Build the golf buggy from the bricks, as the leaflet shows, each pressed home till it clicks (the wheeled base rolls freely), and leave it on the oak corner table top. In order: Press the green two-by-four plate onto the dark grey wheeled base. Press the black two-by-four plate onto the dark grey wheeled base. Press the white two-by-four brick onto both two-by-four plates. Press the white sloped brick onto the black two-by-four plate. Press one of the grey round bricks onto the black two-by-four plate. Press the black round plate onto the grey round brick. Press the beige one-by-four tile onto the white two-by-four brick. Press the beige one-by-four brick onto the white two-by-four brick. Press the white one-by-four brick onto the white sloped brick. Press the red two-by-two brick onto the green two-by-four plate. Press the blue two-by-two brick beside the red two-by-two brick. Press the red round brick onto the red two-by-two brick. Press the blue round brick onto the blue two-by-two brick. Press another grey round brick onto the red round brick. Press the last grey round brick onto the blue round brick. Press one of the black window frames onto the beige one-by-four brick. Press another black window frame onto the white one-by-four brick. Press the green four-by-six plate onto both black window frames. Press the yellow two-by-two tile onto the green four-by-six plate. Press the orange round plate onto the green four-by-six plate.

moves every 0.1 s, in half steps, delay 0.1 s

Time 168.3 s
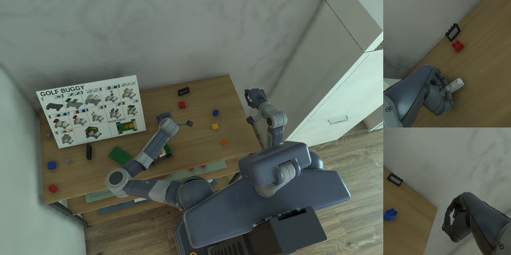C562 R590777443486587548467450580000t517540605i519551608m507544567r490542560l478540555e622813363 L494813417500600500519500402006t518469606i519440608m506456574r490459566l479461560e452765327

Lt500498499i500503498
Lt501493496i501507495m500500498r500500497l500499498
Lt501488494i502512492m500500497l501500497
L499492498t501487494i503513492m500500497l501499497
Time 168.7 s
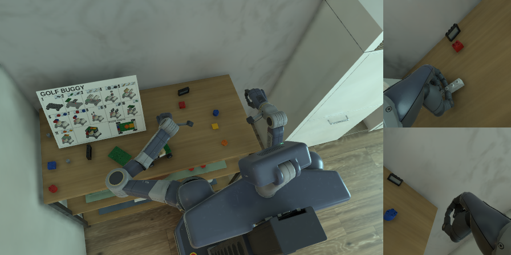C562 R590777443486587548467450580000t517540605i519551608m507544567r490542560l478540555e622813363 L494813417500600500519500402004t518468606i518441608m506456573r490459565l478461559e452765327

L499480498t501486493i503515491m500500497r500500497l501499497
L499464496500506500500m500500497
L499450492500516500500m500500497r500500497l500500498
L493440481500534500500m500500497r500500497l500500498
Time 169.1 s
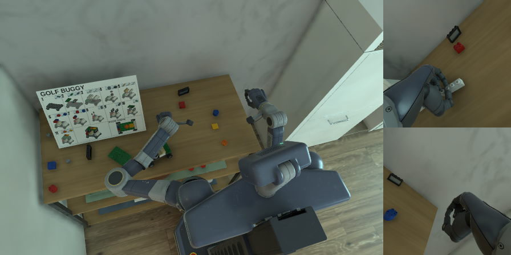C562 R590777443486587548467450580000t517540605i519551608m507544567r490542560l478540555e622813363 L494807416500600500516500401003t518467606i520441608m506456569r490459562l479460555e451761326

L484436470500552500500e481460452
L478444461500560500500m500500497r499500497l500499498
L477456458500562500500
L475466454499564498500m500500497r500499498l500499498
